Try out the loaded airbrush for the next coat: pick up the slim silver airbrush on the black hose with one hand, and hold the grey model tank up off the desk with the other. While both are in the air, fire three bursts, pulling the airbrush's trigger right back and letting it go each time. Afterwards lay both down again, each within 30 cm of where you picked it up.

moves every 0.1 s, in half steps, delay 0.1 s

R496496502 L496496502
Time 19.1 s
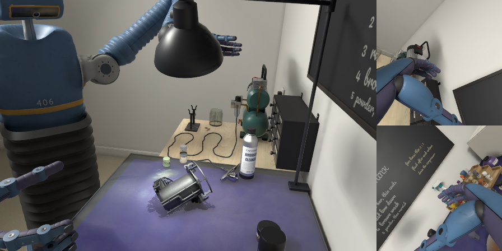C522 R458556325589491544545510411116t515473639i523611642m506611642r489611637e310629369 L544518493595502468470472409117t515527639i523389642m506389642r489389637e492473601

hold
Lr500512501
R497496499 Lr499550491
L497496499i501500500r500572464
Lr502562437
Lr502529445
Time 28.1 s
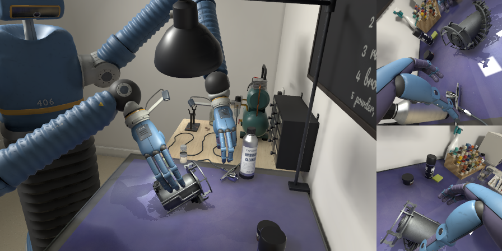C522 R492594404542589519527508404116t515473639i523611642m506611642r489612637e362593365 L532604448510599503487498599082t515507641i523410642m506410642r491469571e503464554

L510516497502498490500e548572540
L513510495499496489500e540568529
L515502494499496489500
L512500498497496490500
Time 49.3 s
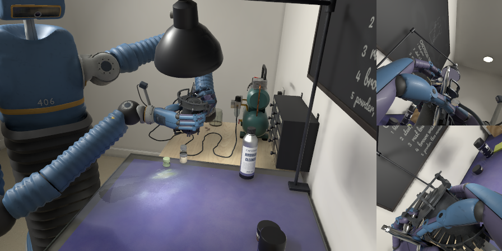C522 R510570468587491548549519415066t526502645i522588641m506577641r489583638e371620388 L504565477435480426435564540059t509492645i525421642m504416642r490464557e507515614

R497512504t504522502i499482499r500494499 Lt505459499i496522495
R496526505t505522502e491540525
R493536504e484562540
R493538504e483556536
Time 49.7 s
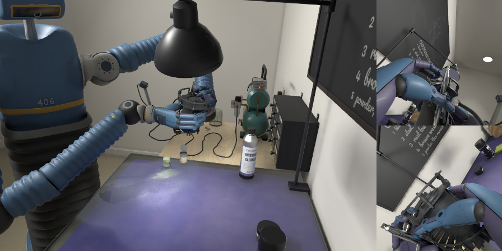C522 R510572468587491548549518415066t533502645i521588641m505576641r489581637e370621388 L504565477435480426435565540057t509490646i525421642m504415642r490464557e507515614

R495534503t492521502r500496500e484544531
R495530503e485538528
Rt477521503i501482499r500499500e490528521 Lt508457498i497519495m502523494
R496516500r500501500
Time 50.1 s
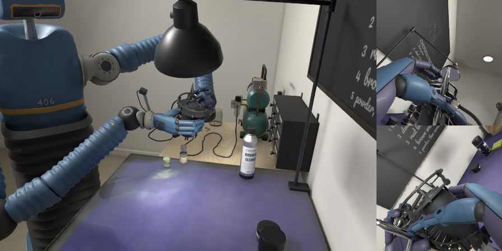C522 R509577469587491548549519415064t543503643i521588641m506575641r489578637e367630394 L503566477435480426435564540057t507492645i525424642m503417642r490464557e507516614

hold
Rr500498500
hold
hold
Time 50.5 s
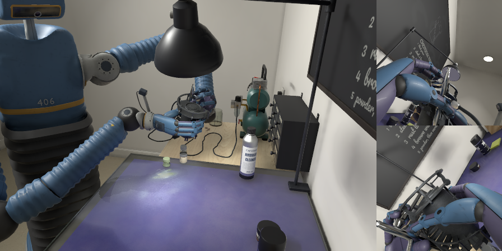C522 R509577469587491548549520415064t541503644i521589641m506575641r489580638e367631394 L504567477435480426435564540058t506494645i525424642m503418642r490464557e508516614

R502494499e508492498
R504474498e520462478
R506462499e529434460
R505460497t486521503r501495499e528426458
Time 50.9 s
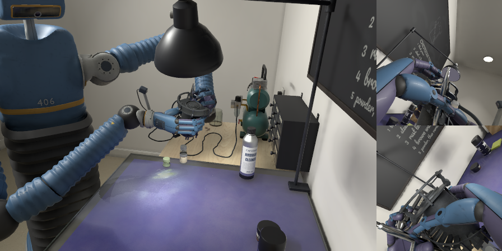C522 R510575468587491548549520415066t534502644i521589641m506576641r489580638e368628393 L504566477435480426435564540058t507493645i525424642m503417642r490464557e507516614

R496470493t493521502e513460477
R487484489t499522502m500496499r500494499e496500497 Lt505458498i496521495m503524493
R476492479t504522502e480532510
R464488469t505522502i499482499e468540508
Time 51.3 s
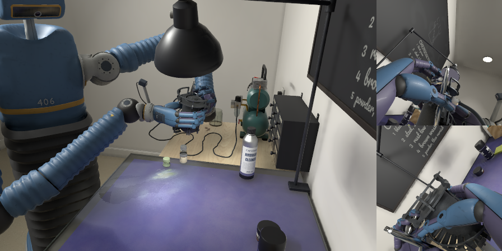C522 R509569467587492548549519415067t525501645i522588641m505577641r489582638e370620387 L503565477435480427435565540057t510490646i526421642m504415642r490464557e507516614

R451484458t505522502 Lt503460498
R443482451 L498498501502500499500
R445488445496502505500t502520501r500495499e449484454 L502506499507500496500
R456496446492502511500e456464446 L505514497513498491500
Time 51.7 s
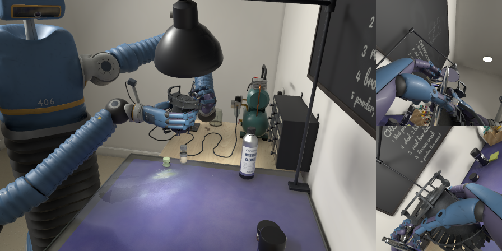C522 R501567459588492548548518414064t532503645i521589641m505576641r489580638e361626385 L503565477435480427435565540057t509490646i526421642m504415642r490464557e507515614

R479508450489500522500t502520501i500481499r500495499e475444443 L511516494520498483500
R496520457486500530500e491432448 L515516490525498478500
R506526459483502533500e502424452 L518516486527496475500
R507526458482502534500r500498500e507422458 L518514486530496471500
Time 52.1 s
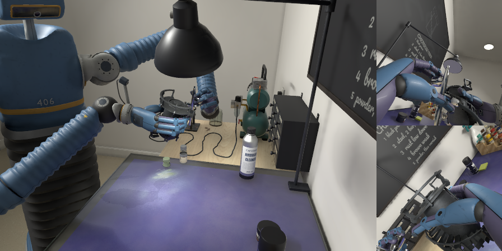C522 R495570448588508547545518413065t535502644i521589641m505576641r488579637e354616373 L506570475435497424441565548057t509490646i526421642m504415642r490464557e506511614

R507528458482502534500e510424463 L515514485530498471500
R507526461482502534500e514426470 L515512485531498473500
R508526460482502534500t500520502e517428476 L515514485531496473500
R508526460482502534500e519430481 L517514485528496472500
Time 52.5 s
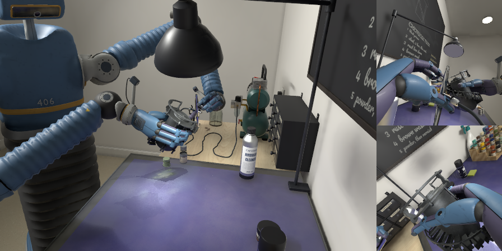C522 R497578439584534543539517410065t536502644i521589641m505576641r488580638e355600365 L510576472438526426453564561057t509490646i526421642m504415642r490464557e503502613

R510528459482502534500e524434485 L516516483528496472500
R511528460483502536500e527438491 L516516483530496471500t503460498
R511528460483502536500e529442496 L514516484530498471500
R509526461482502534500e532444501 L512514485528498472500
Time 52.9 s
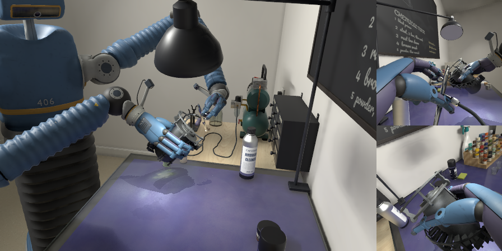C522 R499587430572559536534515407064t537503645i521589641m505576641r488579638e359587361 L514582469448552432464558573057t508490646i526421642m504415642r490464557e501493609

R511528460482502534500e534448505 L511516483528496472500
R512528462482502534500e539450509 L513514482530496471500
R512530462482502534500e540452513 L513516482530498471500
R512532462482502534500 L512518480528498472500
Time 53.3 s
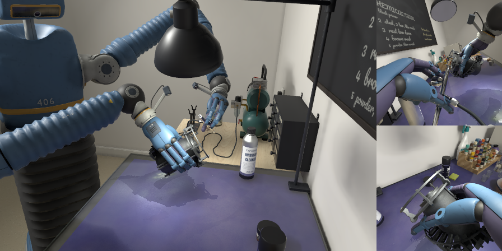C522 R501594421556579526530511405064t537503645i521589641m505576641r488579638e365575361 L519587465462574445473548583057t507489645i526421642m504415642r490464557e499484603

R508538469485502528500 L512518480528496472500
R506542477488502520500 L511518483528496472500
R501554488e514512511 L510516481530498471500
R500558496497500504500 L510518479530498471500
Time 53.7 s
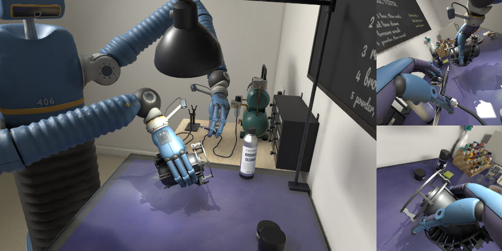C522 R503604414538591517527507404064t537503645i521589641m505576641r488579638e370570364 L523593462479590462480534592057t507489645i526421642m504415642r490464557e500476593

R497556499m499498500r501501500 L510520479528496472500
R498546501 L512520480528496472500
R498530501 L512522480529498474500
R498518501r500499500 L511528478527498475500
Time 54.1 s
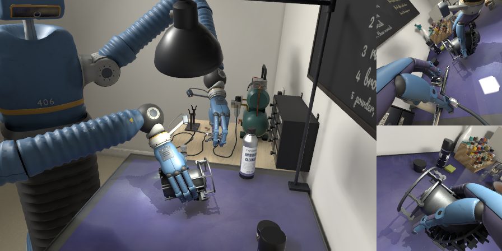C522 R503616413537592516527506404061t537505645i521587641m505575641r489579638e370575365 L527598459499598482483518597057t507489645i526421642m504415642r490464557e500469580

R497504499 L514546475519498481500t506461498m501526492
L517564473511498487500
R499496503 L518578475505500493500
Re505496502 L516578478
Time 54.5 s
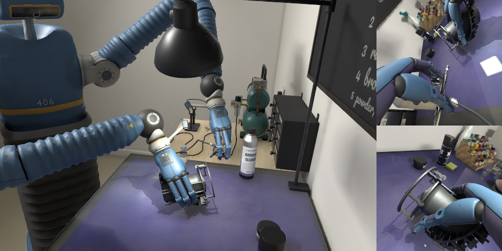C522 R503619413537592516527506404061t537505645i521587641m504575641r489578638e370577365 L531609454513599497484505599058t508490645i526421642m504415642r490464557e507472567

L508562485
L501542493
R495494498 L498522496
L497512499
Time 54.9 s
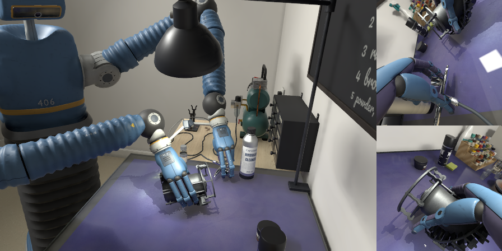C522 R503619413537592516526506404061t537505645i521587641m504575641r489578638e370576365 L534623451514599498484504599058t509490645i525421642m503415642r490464557e518488566

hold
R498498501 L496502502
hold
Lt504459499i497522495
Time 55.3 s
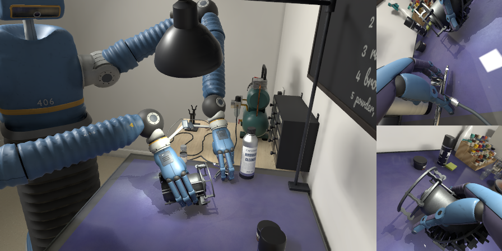C522 R503619413537592516527506404061t537505645i521587641m504575641r489578638e370576365 L534624450515599498484504599058t508491645i525421642m503415642r490464557e519491566

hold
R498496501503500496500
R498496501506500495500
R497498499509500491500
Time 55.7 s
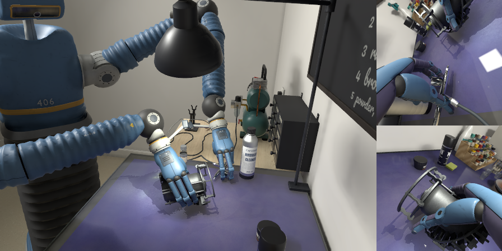C522 R503619414538591517527506404061t537505645i521587641m504575641r489578638e370577365 L534624451515599498484504599057t507490645i526422642m504415642r490464557e519490566

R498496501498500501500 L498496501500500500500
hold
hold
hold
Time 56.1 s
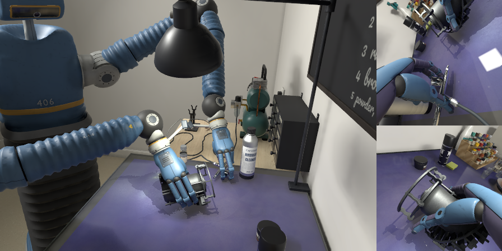C522 R503619414538591517527507404061t537505645i521587641m504575641r489578638e370578365 L534624451515599499484503599056t508489646i526422642m504415642r490464557e518489565

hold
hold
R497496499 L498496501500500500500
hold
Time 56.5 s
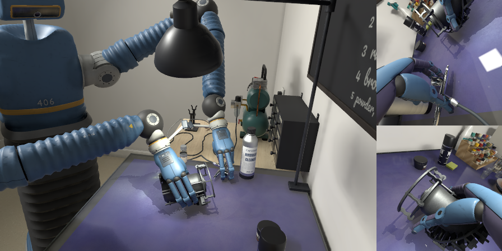C522 R503619414538591517527507404061t537505645i521587641m504575641r489578638e370578365 L534624451515599499484504599056t507489646i527422642m504415642r490464557e518489566

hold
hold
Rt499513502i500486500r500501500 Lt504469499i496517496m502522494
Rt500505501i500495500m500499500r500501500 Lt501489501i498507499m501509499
